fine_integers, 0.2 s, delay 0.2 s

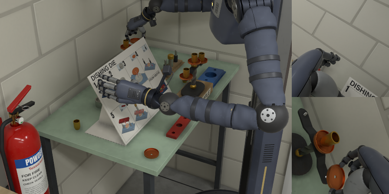R 392 -558 155, -1 -31 -95, 100 -4 0, 34, tips 15 13 124, 15 78 125, 6 45 63, -10 42 56, -22 42 51. L 476 133 303, 36 -91 -18, -90 -29 -32, 96, tips 15 12 123, 21 -106 124, 4 -106 125, -13 -107 122, -28 -104 102. Base. Camera 447 1399 989, -4 -86 -51, -100 6 -2
39224,-55842,15460,20965,20100,-3354,3389,1458,1259,12420,1527,7826,12508,623,4469,6312,-1003,4206,5613,-2190,4151,5087,47609,13301,30289,15037,-14303,15651,9600,1502,1198,12309,2112,-10564,12424,395,-10618,12530,-1257,-10691,12154,-2813,-10437,10222,0,0,0

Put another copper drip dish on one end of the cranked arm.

39294,-55778,14689,20959,20100,-3342,1860,1638,2771,12234,1668,6337,12300,624,4477,6312,-1053,4158,5681,-2153,4153,5074,47625,13295,30286,15038,-14306,15647,9600,1502,1195,12310,2112,-10562,12425,395,-10616,12531,-1257,-10692,12153,-2813,-10436,10223,6,0,-1
